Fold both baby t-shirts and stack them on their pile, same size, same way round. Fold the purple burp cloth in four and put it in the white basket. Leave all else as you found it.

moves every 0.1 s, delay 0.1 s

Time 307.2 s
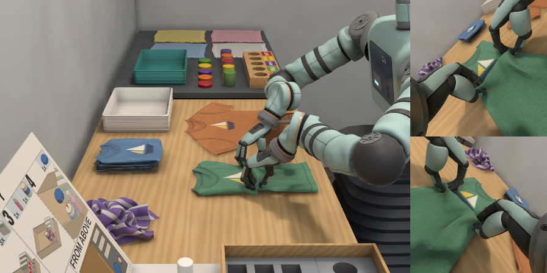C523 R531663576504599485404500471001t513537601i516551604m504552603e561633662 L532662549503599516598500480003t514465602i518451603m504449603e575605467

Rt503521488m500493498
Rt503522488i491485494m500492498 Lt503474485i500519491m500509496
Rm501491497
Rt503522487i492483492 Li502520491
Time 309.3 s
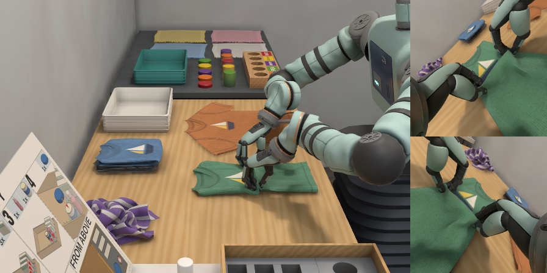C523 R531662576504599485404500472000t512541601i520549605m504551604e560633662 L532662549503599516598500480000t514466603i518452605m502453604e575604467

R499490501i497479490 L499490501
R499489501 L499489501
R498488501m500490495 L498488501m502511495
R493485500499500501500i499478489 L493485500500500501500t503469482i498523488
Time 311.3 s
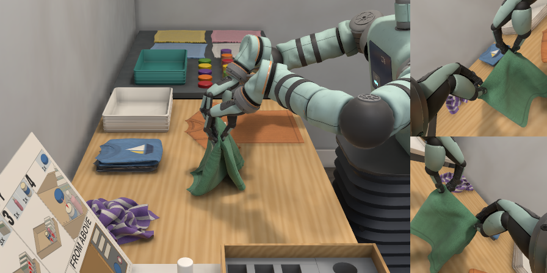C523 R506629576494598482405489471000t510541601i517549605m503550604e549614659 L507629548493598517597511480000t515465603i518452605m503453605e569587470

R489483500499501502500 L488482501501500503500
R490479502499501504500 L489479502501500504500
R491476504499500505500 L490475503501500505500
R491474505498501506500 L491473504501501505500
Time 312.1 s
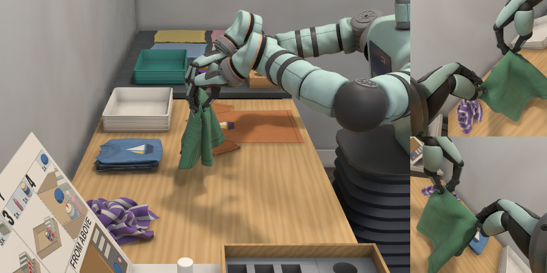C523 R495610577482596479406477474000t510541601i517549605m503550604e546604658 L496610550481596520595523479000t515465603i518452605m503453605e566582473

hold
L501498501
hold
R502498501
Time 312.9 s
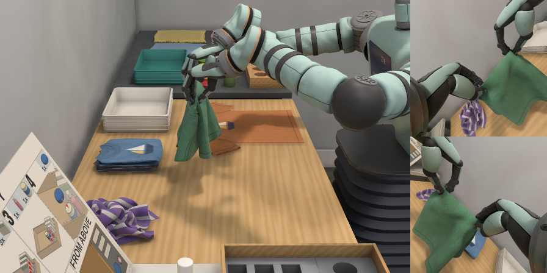C523 R494607578480595478407474474000t510541601i517549605m503550604e546603658 L495607550478595521594526479000t515465603i518452605m503453605e566581473

hold
hold
hold
hold
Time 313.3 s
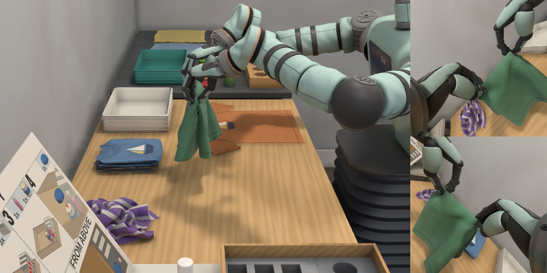C523 R494607578480595478407474474000t510541601i517549605m503550604e546603658 L494607551478595521594526479000t515465603i518452605m503453605e565581473

hold
hold
hold
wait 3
R493498509499500503500 L493498508500500502500
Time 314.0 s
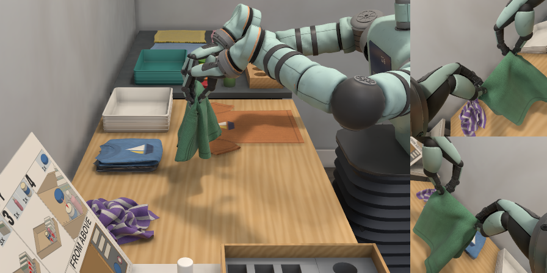C523 R494607578480595478407474474000t510541601i517549605m503550604e546603658 L494607550478595521594526479000t515465603i518452605m503453605e565581473

R484497517499500505500 L484497516501500505500
R480497520499500505500 L480497520501500506500
R480497520498501505500 L480497520501500506500
R481496519498501506500 L481496519502501506500
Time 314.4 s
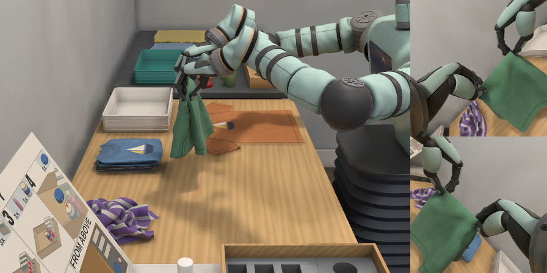C523 R488606583475594477408469474000t510541601i517549605m503550604e547604662 L488606556474594522593531479000t515465603i518452605m503453605e561583478

R482496519498501506500 L481496519502501506500
R482496519498501506500 L481496519501500506500
R481497519498501506500 L480497518501500507500
R477499518499501507500 L477499516502501507500
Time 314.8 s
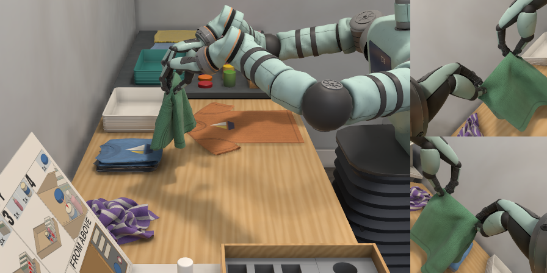C523 R478605591466591475411461477000t510541601i517549605m503550604e549606666 L479605564466591524590539479000t515465603i518452605m503453605e554587486

R474500515498500508500 L474500514502501508500
R473500513498500508500 L472500512502500508500
R473500513498501508500 L471501512502500508500e490507523
R473500513498501508500 L472500513502501508500
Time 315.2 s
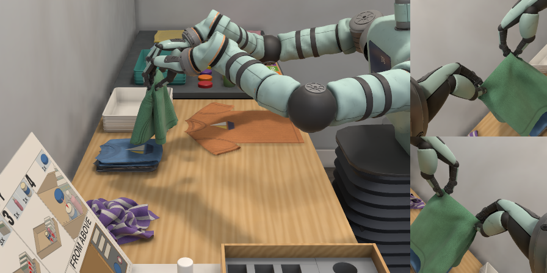C523 R467606598457586473416451478000t510541601i517549605m503550604e550607668 L467606571457586527585548479000t515465603i518452605m503453605e550591495

R474500513498501507500 L473500512502501508500
R477501508498501506500 L477501508502500507500
R481502503499501505500 L481502502501500506500
R484502501499500505500 L483502500501500505500
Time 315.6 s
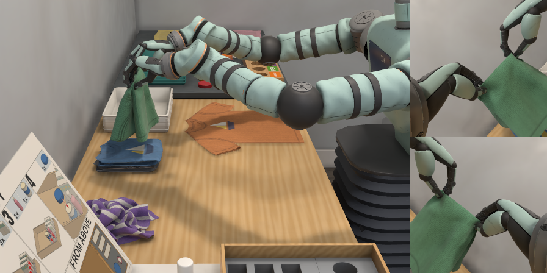C523 R454606603448581471421442481000t510541601i517549605m503550604e549608666 L454606576449581529579557480000t515465603i518452605m503453605e546594505

R485501500499500505500 L484501500501500505500
R484501501499500504500 L484501500501500505500
R484502501499500504500 L484502500501500504500
R484502501499500504500 L484502501501499504500
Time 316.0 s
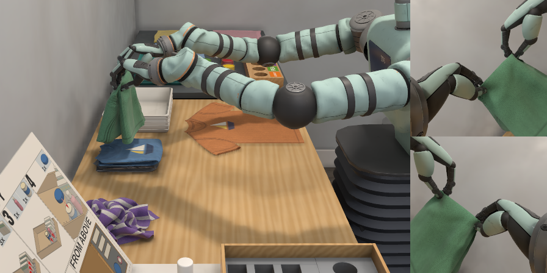C523 R446608604443577470424437481000t510541601i517549605m503550604e548607662 L446608576444577531575563480000t515465603i518452606m503453605e545595510

R485502501499500504500 L485501501501499504500
R488503500499501504500 L488502500501500504500
R491503500499501503500 L491503499501500503500
R492503499499500502500 L492504499501500502500
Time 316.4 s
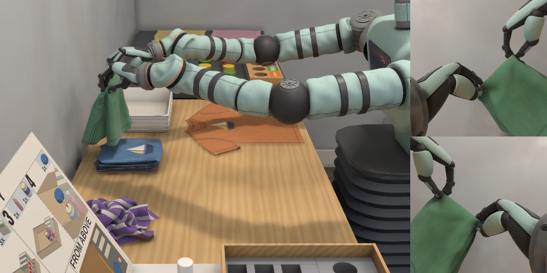C523 R439610604439573469428433483000t510541601i517549605m503550604e546605657 L438610577440573532572567481000t515465603i518451606m503453605e544596518

R492503500499500503500 L492504500501500503500
R493504500 L493504500
R494504500500500502500 L494503500500499502500
R498500500 L498500500
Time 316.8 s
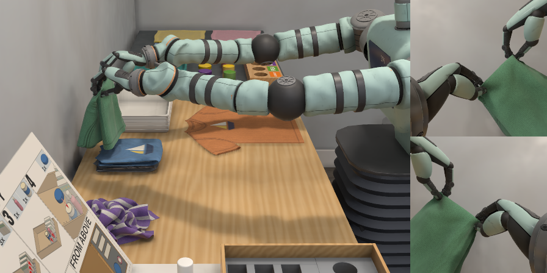C523 R434612604437571468430430483000t510541601i517549605m503550604e545602652 L434612577438571533569570482000t515465603i518451606m503453605e543596524

R502498500 L502499500500500501500
hold
hold
hold
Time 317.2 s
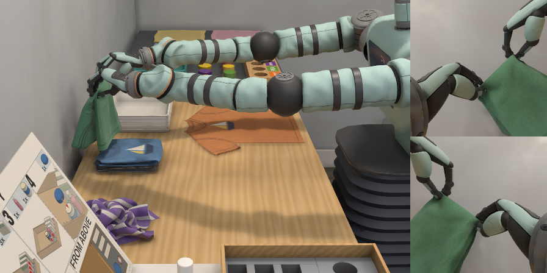C523 R432613604436570468431429483000t510541601i517549605m503550604e545600649 L432613577436570533568571482000t515465603i518451606m503453605e543595528

hold
L505499499
L507499499
L507498499
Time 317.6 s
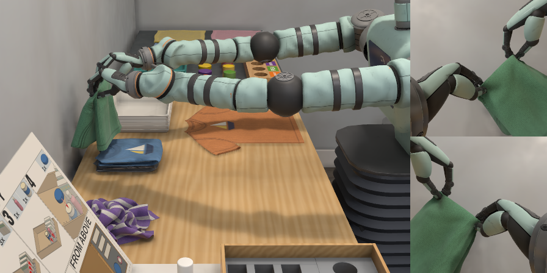C523 R432613604436570468431429483000t510541601i517549605m503550604e545600649 L432613577436570532568571482000t515465603i518451606m503453605e543596527

hold
hold
hold
hold
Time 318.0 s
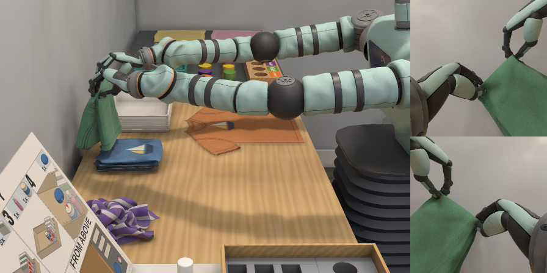C523 R432613604436570468431429483000t510541601i517549605m503550604e545600649 L433613577436570533568571482000t515464603i518451606m503453605e543597526

hold
hold
hold
hold
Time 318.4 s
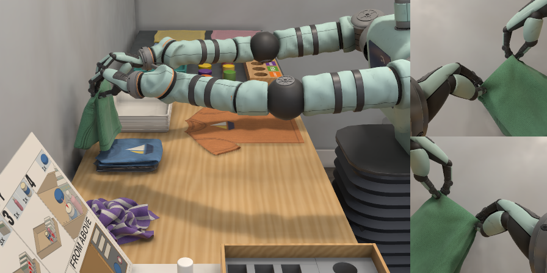C523 R432613604436570468431429483000t510541601i517549605m503550604e545600649 L433613577436570533568571482000t515464603i518451606m503453605e543597526

hold
hold
hold
hold
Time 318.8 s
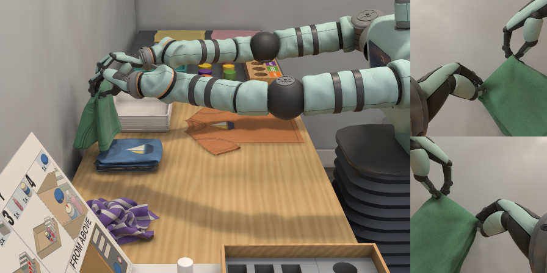C523 R432613604436570468431429483000t510541601i517549605m503550604e545600649 L433613577436570533568571482000t515464603i518451606m503453605e543597526

hold
hold
hold
hold
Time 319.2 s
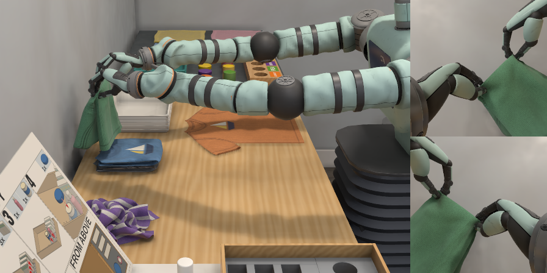C523 R432613604436570468431429483000t510541601i517549605m503550604e545600649 L433613577436570533568571482000t515464603i518451606m503453605e543597526

R504502500500500501500 L503502500501500501500
R504505500499500502500 L503505500501500502500
R504506499499500503500 L503506500500500503500
R504506499 L503507500500500503500
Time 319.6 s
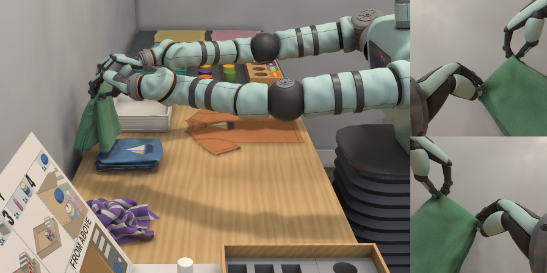C523 R432614604435569468432428483000t510541601i517549605m503550604e545602649 L433614577435569533568572483000t515464603i518451606m503453605e543599526

R504507499500500502500 L503506499501500502500
R505506499499500503500 L504506499501500502500
R510506499 L509507500
R514506499 L513507500
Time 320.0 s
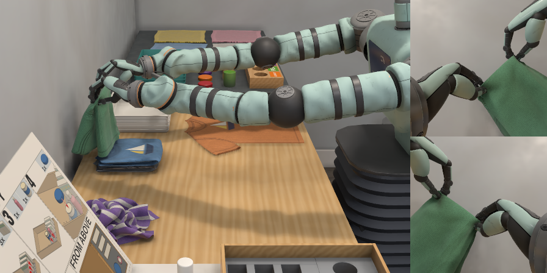C523 R432617604433566467435426484000t510541601i517549605m503550604e546605648 L432617576433566534565574483000t515464603i518451606m503453605e544603527

R515506499 L515506499
R516506499 L515506499
R516506500500500500500 L515506500
R516507500 L516506500
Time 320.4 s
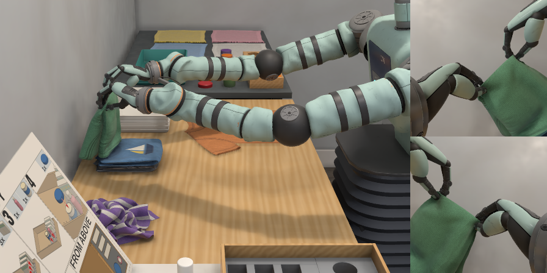C523 R437621604432566467435426484000t510541601i517549605m503550604e549616651 L438621576433566534565574483000t515464603i518451606m503453605e547612522

R516507500500500499500e507514508 L516507499500500499500e505512489
R516507500 L516507499
R516507500 L516507500
R516507499 L516507500
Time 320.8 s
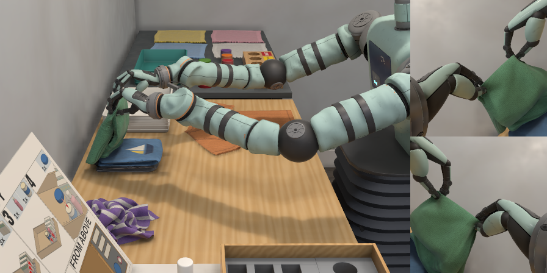C523 R443625604433567468434426484000t510541601i517549605m503550604e553624655 L444625576433567533565574483000t515464603i518451606m503453605e550619517

R515508499501500499500 L515509500499500499500
R514510500 L514510500
R514511500 L513511500500500499500
R514511500 L513510500
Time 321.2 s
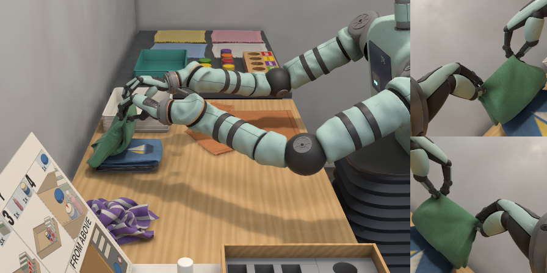C523 R449629604433568468434427484000t510541601i517549605m503550604e557631656 L450629576434568533566573483000t515464603i518451606m503453605e554625514

R513511501500500499500 L514510500
R512509500 L513510500500500499500
R508505499 L508506500
R504501500
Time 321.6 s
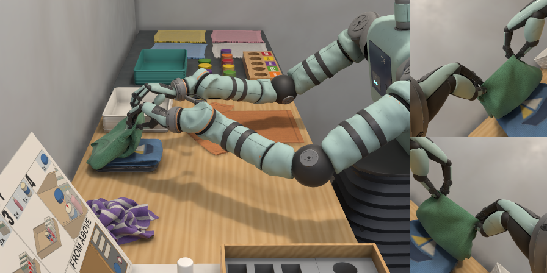C523 R455634604434568468433428484000t510541601i517549605m503550604e562637657 L455635576435568533567572483000t515464603i518451606m503453605e557631512

hold
hold
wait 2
L501497500
L499497500
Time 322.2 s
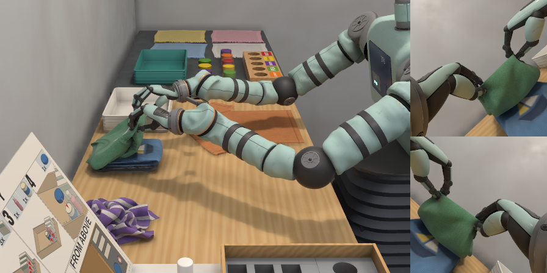C523 R455635604434568468433428484000t510541601i517549605m503550604e563637657 L456635576435569533567572483000t515464603i518451606m503453605e558631512

hold
hold
hold
hold
R506504500 L505503500
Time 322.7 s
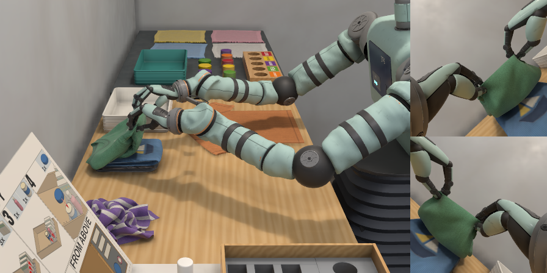C523 R455635604434568468433428484000t510541601i517549605m503550604e563637657 L455635576435569533567572483000t515464603i518451606m503453605e557631512

R510509500500500499500 L510509500
R511511500 L512511499500500499500
R511511500 L511511500
R512512500500500499500 L511512500
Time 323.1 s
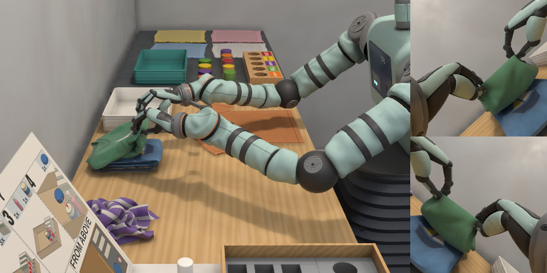C523 R458639604435569468432428484000t510541601i517549605m503550604e565640658 L458639576435569533568571483000t515464603i518451606m503453605e560634512

R511511500 L511511500
R510510500 L510510500500500499500
R508509500 L509509500
R508509500 L508508500e504504499
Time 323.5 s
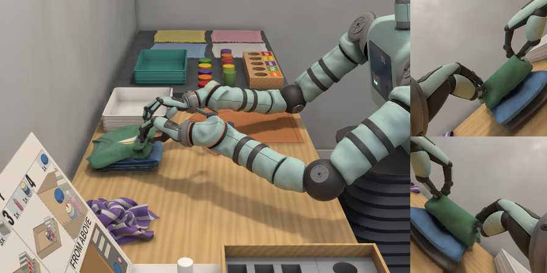C523 R463644604435569468431429484000t510541601i517549605m503550604e570645658 L462644576436570533568571483000t515464603i518451606m503453605e564639511

R508509500 L508509500
R508509500 L508509500
R507508501 L507508500
R505504501 L505505500
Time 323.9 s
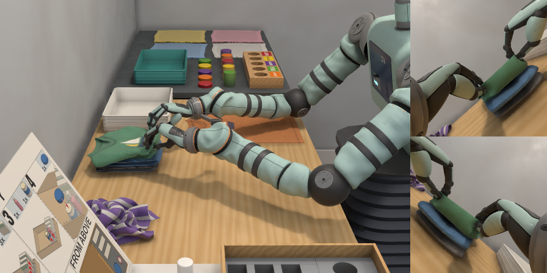C523 R466649604435569468432429484000t510541601i517549605m503550604e573648657 L466649576436570533569571483000t515464603i518451606m503453605e567642511

R502500500
hold
hold
hold
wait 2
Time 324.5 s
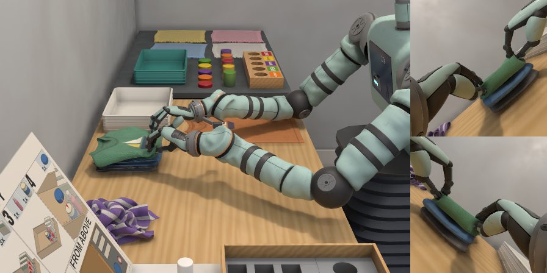C523 R466651604435569468431429484000t510541601i517549605m503550604e574649657 L467651576436570533569571483000t515464603i518451606m503453605e568643511

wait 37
R497493500 L497493500
R494487500 L493487500
R492485500 L492485499
R492485500 L492485499
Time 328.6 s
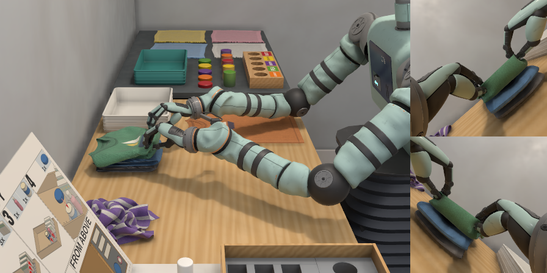C523 R464647604435569468431429484000t510541601i517549605m503550604e572647657 L464647576436570533569571483000t515464603i518451606m503453605e566641511

R493485500 L492484500
R493485500 L493485500
R491483500501500499500 L492484500
R489483500 L489482500499500499500
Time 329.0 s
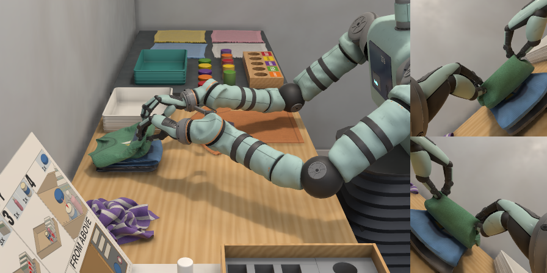C523 R460642604436570468431429484000t510541601i517549605m503550604e568643658 L460642576437570533569571483000t515464603i518451606m503453605e562636511

R489483501500500499500 L488482500
R489483501500500498500 L488482500499500499500
R489482500 L489483500500500498500
R488481500501500499500 L489482499500500498500
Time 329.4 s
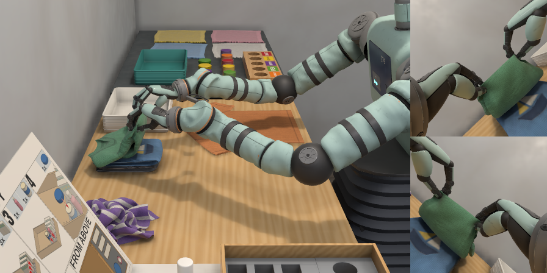C523 R455635604438572469429431483000t510541601i517549605m503550604e562636658 L455635576438572532570569482000t515464603i518451606m503453605e556629512

R488482500501500498500 L489482499
R489482500 L489482500499500499500
R490483500500500499500 L489483500500500498500
R491483500500500499500 L490484500
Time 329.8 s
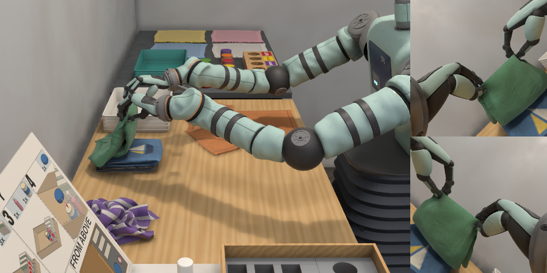C523 R449628604439573469428433483000t510541601i517549605m503550604e556628657 L449628576440573532572567481000t515464603i518451606m503453605e551621513

R491483500 L491484500500500499500
R490483500500500499500 L491483500499500499500
R490484500 L490483500
R491484500501500499500 L490484500500500499500
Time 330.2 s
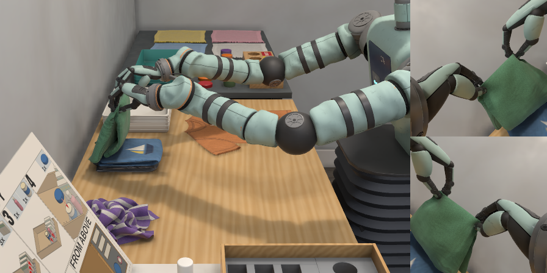C523 R444622604441574469427434483000t510541601i517549605m503550604e552621655 L444621576441575531573566481000t515465603i518451606m503453605e548613515

R491484500 L491484500
R492483500500500498500 L493483500499500499500
R499480499501500495500 L499479499498500496500e494474504
R507476497502500493500 L506476497498499493500e495472498
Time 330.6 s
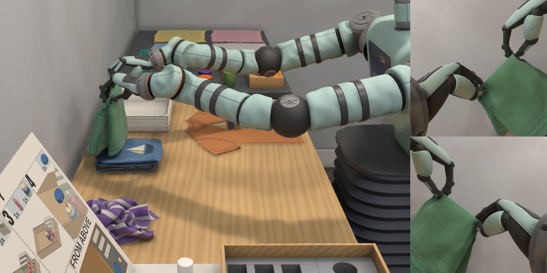C523 R440615604443576470425437482000t510541601i517549605m503550604e548612653 L440615576443576531575564480000t515465603i518451606m503453605e545604518

R511475496502500492500 L510474496498499491500e497475497
R513475497502500491500 L513476498498500490500
R521484498503500490500e498489505 L523484498497501490500
R531492498503500489500 L532492498497500490500
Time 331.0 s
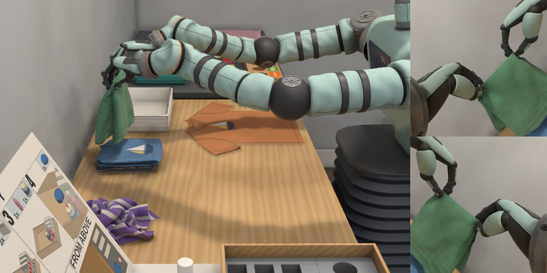C523 R444606603453584472417447480000t510541601i517549605m503550604e546605653 L444606575454584528583552479000t515465603i518452606m503453605e544594516

R537496498503500489500 L537496498497500489500i498524488
R538497497503500489500 L538496498497500488500
R537497498503500488500 L538497498497500488500
R537497498503500488500 L537497499498500488500t503469481i498524487
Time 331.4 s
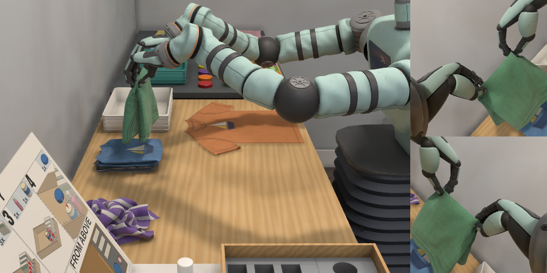C523 R460605602467592476410462478000t510541601i517549605m503550604e547606658 L460605574468592524590537477000t515465603i518452606m503453605e545591507

R537497497503500488500 L537497499498500488500e504489488
R537497498503499489500 L537497499497501489500
R535499499502499489500 L535499499497501489500
R533501499501499489500 L533501500498501489500
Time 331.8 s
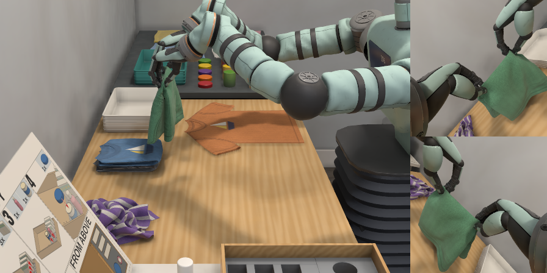C523 R476604601483596480405478477000t510541601i517549605m503550604e548606662 L476604573483596520595522475000t515465603i517452606m503454605e547587500

R532502500501499490500 L532502500499501490500
R532502500502499490500 L532502500499501491500
R532502500502499490500 L532502500498501490500
R532502500501499490500 L532501501498501490500
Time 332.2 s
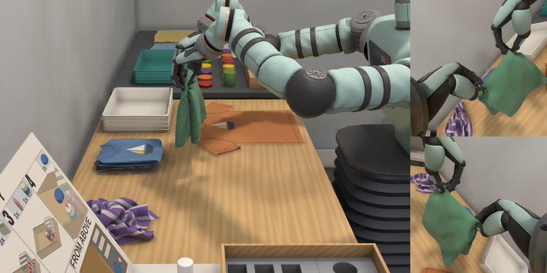C523 R490606600497598482403493475000t510541601i517549605m503550604e549606665 L490606573497598518596507474000t515465603i517452605m503454605e549584496

R532503500501499490500 L531501501499501490500
R532502500502499490500 L531502501499501490500
R532502500501499490500 L532502500498501490500
R530502500501499490500 L530502500498501491500
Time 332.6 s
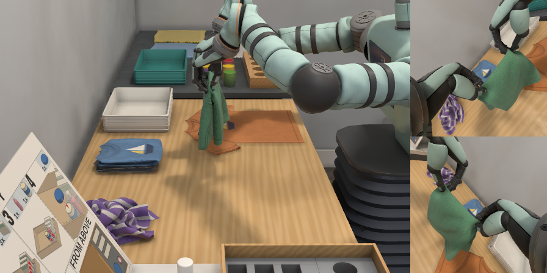C523 R504607600511598485404506474000t510541601i517549605m503550604e549603669 L504607573512598516596493473000t515465603i517452605m503454605e551581493

R519501500 L519501500
L507499500500500498500
hold
hold
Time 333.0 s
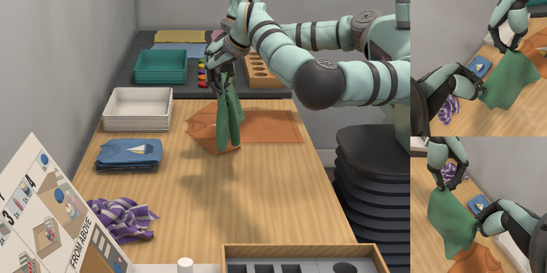C523 R510608600517597485404513474000t510541601i517549605m503550604e550600672 L510608573518597514595486472000t515465603i517452605m503454605e552579492

hold
R502498500
hold
R502498500
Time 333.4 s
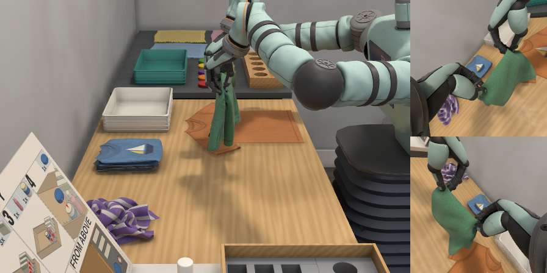C523 R510608600518597485404513474000t510541601i517549605m503550604e550600672 L510608573518597514595486472000t515465603i517452605m503454605e552579492

R502498500
hold
hold
hold
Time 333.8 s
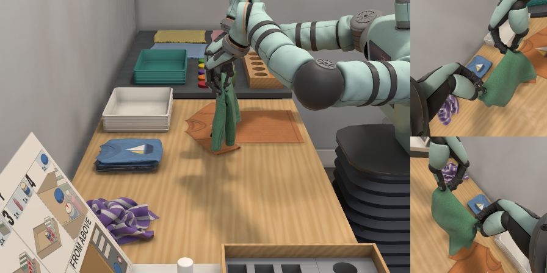C523 R511608600518597485404513474000t510541601i517549605m503550604e550600672 L510608573518597514595486472000t515465603i517452605m503454605e552579492

B497504500
B491514500
B484527499
B477538499
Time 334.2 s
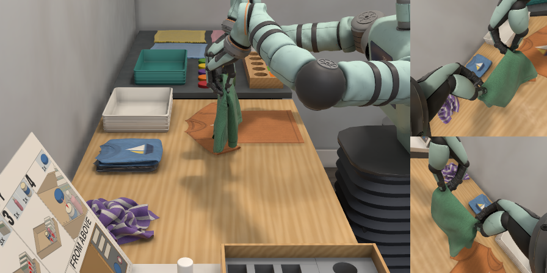C523 R512609598518597484404514474000t510541601i517549605m503550604e551600670 L512608570519597514595486472000t515465603i517452605m503454605e554579489

B472546500
L503498496 B469549500
B470549499
B473544499
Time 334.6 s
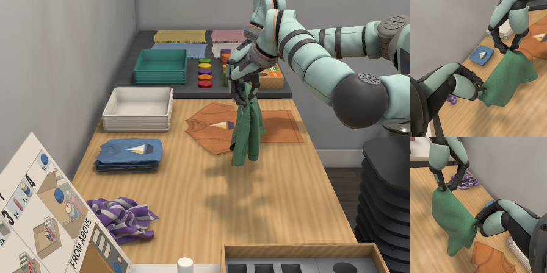C523 R526608575517597486404513474000t510541601i517549605m503550604e563600651 L526608548518597515595486472000t515465603i517452605m503454605e565578470

B477537500
B483526500
B491514500
R500499505
